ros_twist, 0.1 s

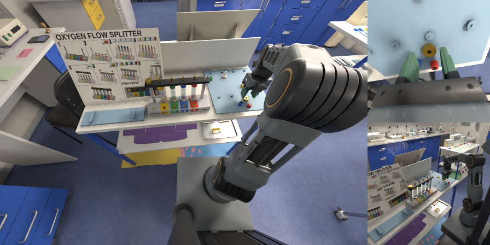R 439 -159 50, 0 0 -100, 1 -100 0, 42. Base. Camera 8 166 495, 52 -1 -86, -1 -100 0

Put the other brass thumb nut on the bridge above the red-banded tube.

twist: {linear: {x: 0.000, y: 0.000, z: -0.036}, angular: {x: 0.00, y: 0.00, z: 0.00}}
gripper: {position: 0.042}
cmd_vel: {linear: {x: 0.000, y: 0.000}, angular: {z: 0.00}}
